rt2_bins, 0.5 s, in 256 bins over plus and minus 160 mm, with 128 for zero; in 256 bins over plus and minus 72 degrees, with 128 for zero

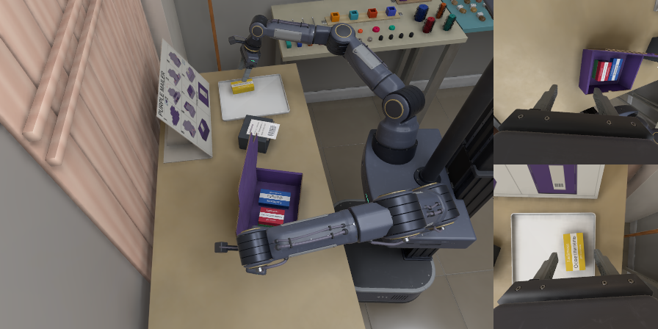R 646 -490 890, 34 9 -94, 25 -97 0, 70. L 548 349 1001, -4 -34 -94, -12 -93 34, 70. Base. Camera 525 707 1928, 7 -57 -82, -100 -4 -5

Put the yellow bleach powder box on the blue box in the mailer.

0 128 130 128 128 128 128 92 128 128 128 128 128 128 93 128 128 128
